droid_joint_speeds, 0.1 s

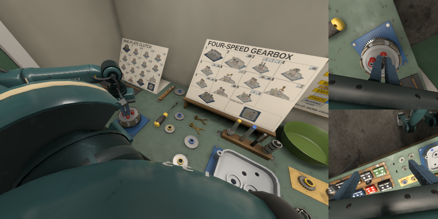R joints 119 -11 64 118 49 100 62, 190 -453 352, 0 0 -100, 0 100 0, 110. L joints 88 117 -95 137 -95 85 -102, 216 432 97, 0 0 -100, -85 52 0, 9. Torso joints 403. Base. Head 44 46. Camera 87 56 487, 50 48 -72, 69 -72 0

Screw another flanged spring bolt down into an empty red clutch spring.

[0.00, 0.00, -0.01, -0.01, -0.01, 0.01, 0.01, 0.00, 0.11, -0.02, -0.06, -0.02, 0.01, 0.09, -2.07, 1.00, -0.004, 0.000, 0.000, 0.00, 0.00, 0.00]
